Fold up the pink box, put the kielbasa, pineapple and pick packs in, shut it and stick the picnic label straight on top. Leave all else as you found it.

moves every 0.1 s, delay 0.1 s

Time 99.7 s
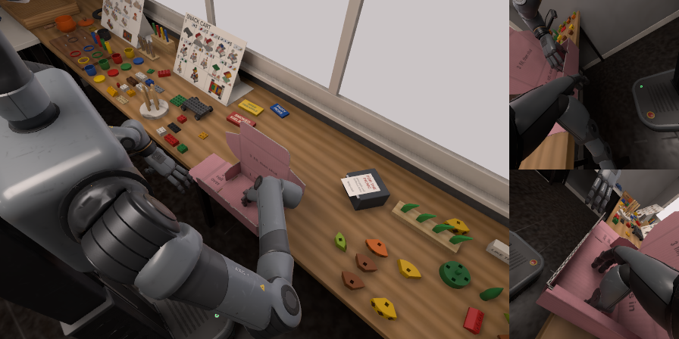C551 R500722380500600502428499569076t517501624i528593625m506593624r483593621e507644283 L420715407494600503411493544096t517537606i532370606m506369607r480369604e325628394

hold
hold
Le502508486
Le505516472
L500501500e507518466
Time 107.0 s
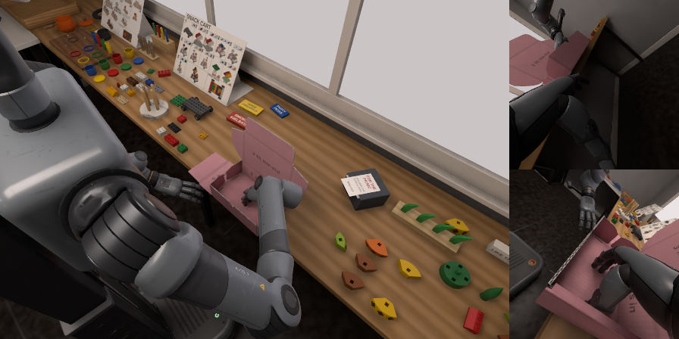C551 R500722380500600502428498569076t517500623i528593625m506593625r483593621e507644283 L433745410542590515412535533096t517537606i532370606m506369607r480370604e346650364

L502486503501501500500r500500499
L500482505502505501500r500499499
L499480509502510503500
L501478511502512503500
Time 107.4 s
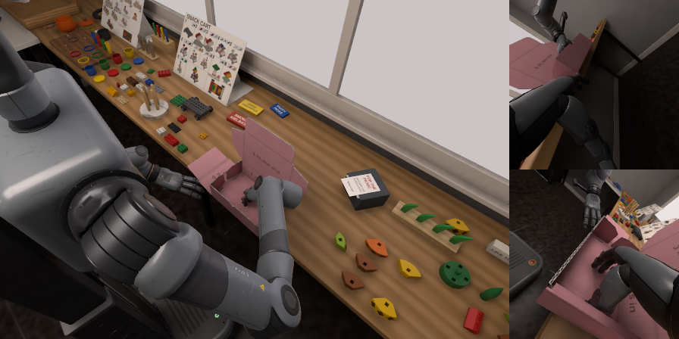C551 R501722380500600502428498570076t516500624i528593625m506593625r483593621e507644283 L433739412541590515414533538096t517537606i532370606m506369607r480371605e344649366

L503476511503514504500r500498498
Rt500499500 L506474512503519507500
L509472514502525511500r500498498
L512474513500525514500
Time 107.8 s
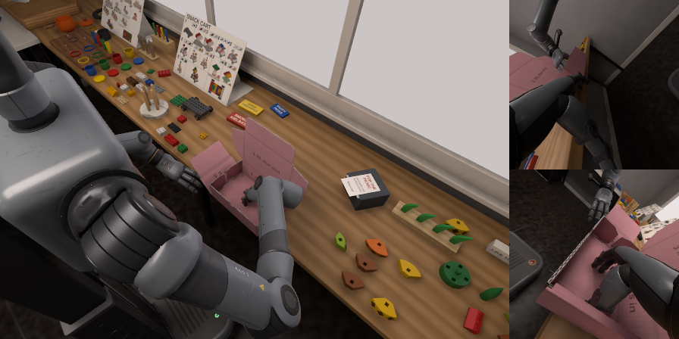C551 R501722380500600502428498570076t516500624i528593625m506593625r483593621e507644283 L434729416535593510424523561096t517537606i532370606m506369607r480370604e340647377

L513476511500523516500r500498499
L515479510500520515500
L516482509500518513500
Rt501499500m500501500 L511490506499511508500
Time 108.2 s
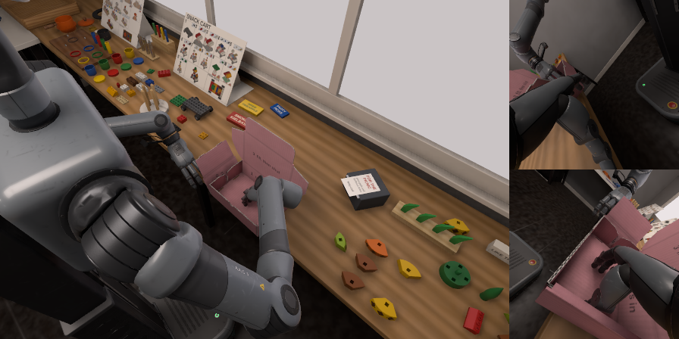C551 R501722380500600502428498570076t516500624i528593625m506593625r483593621e507644283 L438719421516599503445507583096t517537606i532370606m506369607r479369604e345647399

hold
hold
hold
Rm500500501
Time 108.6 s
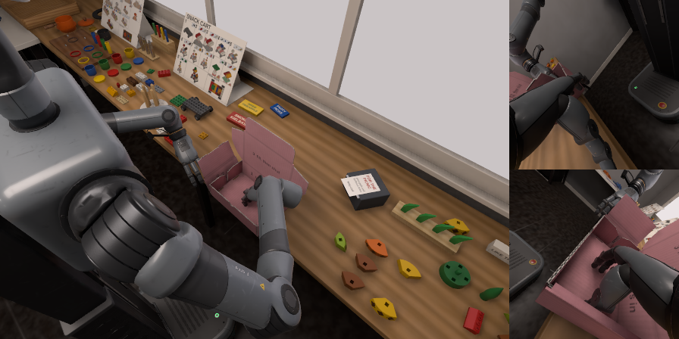C551 R501722380500600502428499569077t517500624i528593625m506594624r483593621e507644283 L440718422511599501450505586096t517537606i532370606m506369607r479369604e349647405

hold
Rt501500499 L504498501t500495504i499505505m500505505r501506505
Rt501500500m500500502 L509496505497500499500t500492508i499511509m500511509r501511509
L512494508495500499500t500488509i499511509m500512509r501512510
L513494508495500499500t500489507i499512509m500512509r501512509
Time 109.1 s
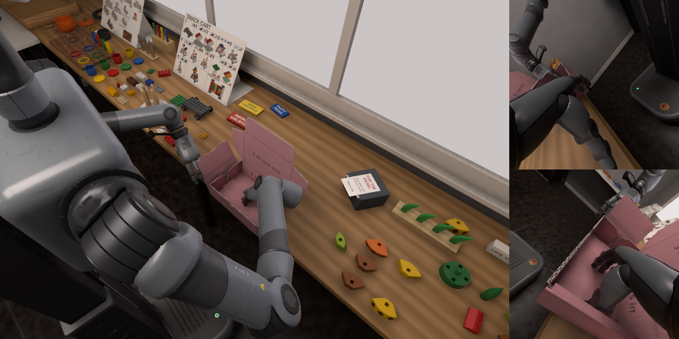C551 R501722380500600502428499569076t517501623i528593625m506593624r483593621e507644283 L442716423512599498450508586096t517532612i531377612m506376614r480377610e351648406

Rt500499500 L513494508496501499500t500488506i499511508m500511508r501512508
L513492508495500499500i499511507m500511507r501513507
L512491508495500499500i499513506m500512504r501513504
L512491508495500499500i499514504m500513502r501512502
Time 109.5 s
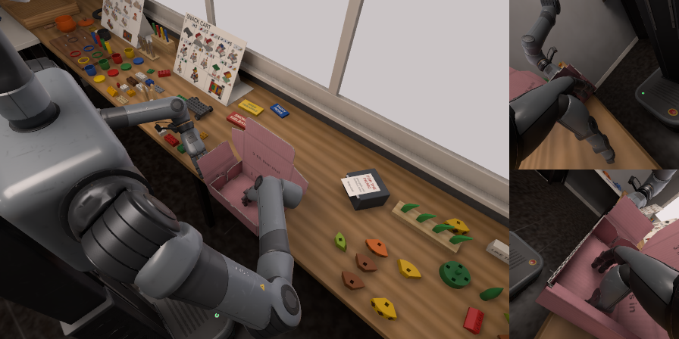C551 R501722380500600502428498569076t517501624i528593625m506593625r483593621e507644283 L447713426513599491451515586096t517518619i529390622m506390623r482391620e356649411

L512491507495500499500t500497502i499511503m500511501r501511500
Rm500500501 L511490506495498499500t500495503i499508501m500512501r501512500
L510490506496497499500t500491504i499510500m500512500r501512500
L510489505496497499500t500487503i499510500m500511500r501512500
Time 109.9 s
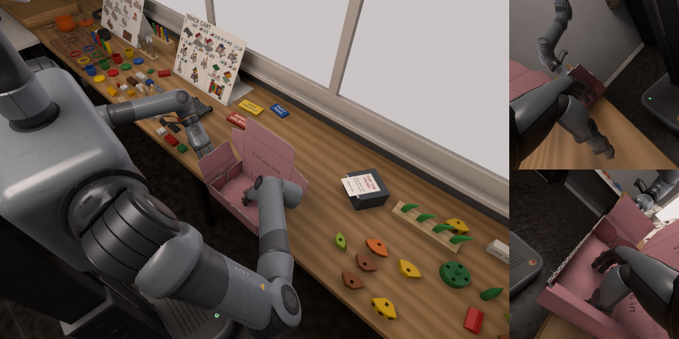C551 R501722380500600502428498569076t517500624i528593625m506593625r483593621e507644283 L452709428515598485451521584096t517516621i528403625m506404625r483405621e361649414

Rt499499499 L510488504495497500500t500489502i499510500m500510500r500505500
L509488503496497500500t500491501i500504500m500505500r500505500
L508489501496496500500t500490500i500503500m500503500r500504500
L506491499496496499500t500490500i500503500
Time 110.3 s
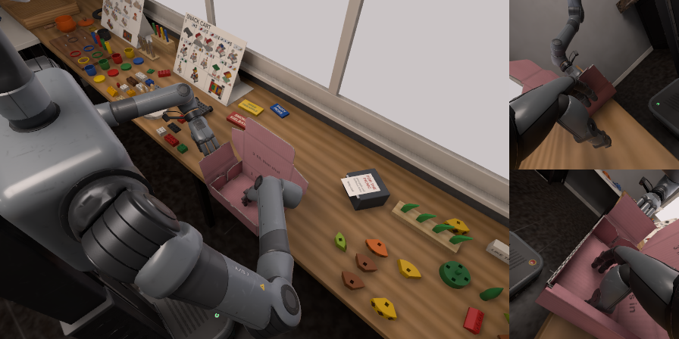C551 R501722380500600502428498569075t517501623i528593625m506593625r483593621e507644283 L456703430517596479446527580069t517501624i527415625m506418625r484416621e364650415

Rt499498500 L505493496496496498500t500490500
L506495493497496498500t499500500i500501500m500501500
L507497490498496498500t500488500i499509499m500505499
Rt499498500 L509498489498496498500t501474497i499517498m500508498
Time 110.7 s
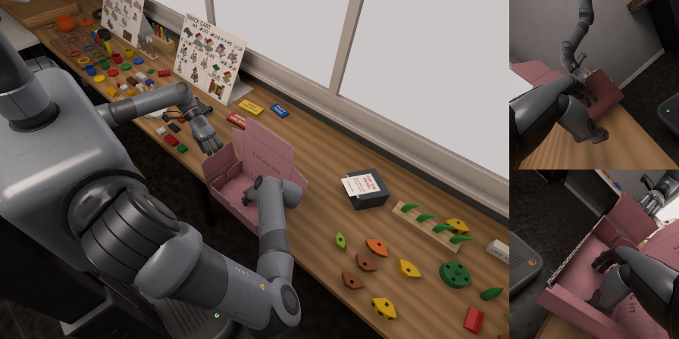C551 R500722380500600502428498570076t517501623i528593625m506593625r483593621e507644283 L458700428521595475442533575058t517493624i527417625m506419625r484418621e363650414

L510498488497496498500t503462492i498522496m500510497
L510498488497496498500t500505499i501494500m500495500e501507489
L510499488498496498500m500490502
Rt500499500 L511499487498497498500m500491502r500499500
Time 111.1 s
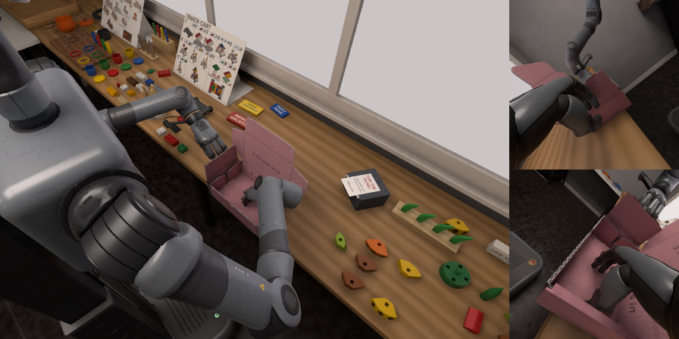C551 R500722380500600502428498570076t516500624i528593625m506593625r483593621e507644283 L462699422525593472439537570028t518471622i526429624m506424623r484419621e363653410

L512499487498497498500t499510501m500495501
Rm500501500 L511499488498497498500
L512499488498498498500
L512500487498499499500
